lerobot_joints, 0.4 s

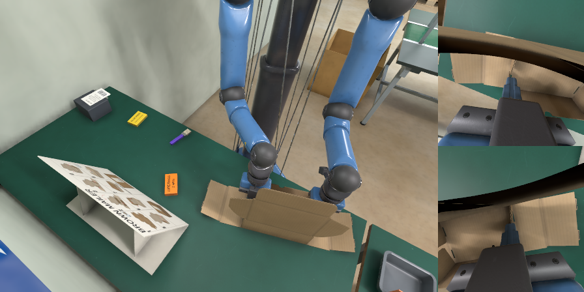R joints -21 3 99 -8 -88 30, 488 -89 80, 27 -4 -96, -17 -99 -1, 0. L joints -11 10 93 0 -103 4, 487 138 84, 0 0 -100, -12 -99 0, 0. Torso joints 759. Base. Camera 859 -193 841, -63 -3 -78, -11 99 5
{"right_j1.pos": -21.2, "right_j2.pos": 3.2, "right_j3.pos": 99.0, "right_j4.pos": -7.8, "right_j5.pos": -88.5, "right_j6.pos": 30.5, "right_grip.pos": 0, "left_j1.pos": -10.8, "left_j2.pos": 9.9, "left_j3.pos": 92.9, "left_j4.pos": -0.1, "left_j5.pos": -103.2, "left_j6.pos": 3.6, "left_grip.pos": 0, "t1.pos": 759.0, "forward.pos": 0.0, "left.pos": 0.0, "turn_left.pos": 0.0}

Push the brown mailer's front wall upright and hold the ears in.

{"right_j1.pos": -20.9, "right_j2.pos": 3.4, "right_j3.pos": 97.6, "right_j4.pos": -7.4, "right_j5.pos": -88.0, "right_j6.pos": 30.3, "right_grip.pos": 0, "left_j1.pos": -10.7, "left_j2.pos": 10.8, "left_j3.pos": 90.6, "left_j4.pos": -0.1, "left_j5.pos": -101.7, "left_j6.pos": 3.6, "left_grip.pos": 0, "t1.pos": 758.4, "forward.pos": 0.0, "left.pos": 0.0, "turn_left.pos": 0.0}
